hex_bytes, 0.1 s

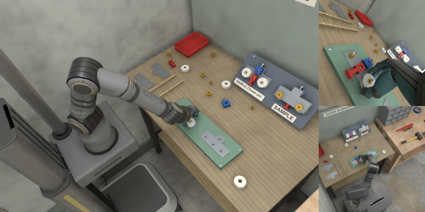R -19 859 598, -1 100 1, 64 0 77, 38, tips 12 12 105, 18 62 105, 3 63 105. Base. Camera 891, -13 77 62, 99 17 0

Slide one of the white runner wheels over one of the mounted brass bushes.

8018007D480080080073A8007DA7FF8008277FF800827800800800800
